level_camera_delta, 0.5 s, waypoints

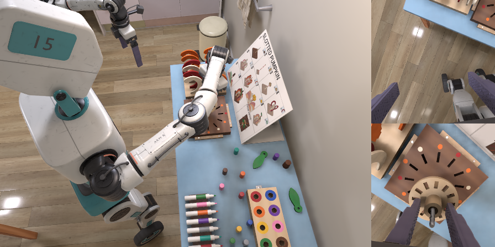R 41 981 670, -17 98 -11, 56 0 -83, 47. L -283 840 832, 0 100 0, 57 0 -82, 128. Base. Camera 1138, -5 87 49, 100 6 0

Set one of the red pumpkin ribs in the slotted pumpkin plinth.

R505425477502500496500 L592536506505520491450 B500500500
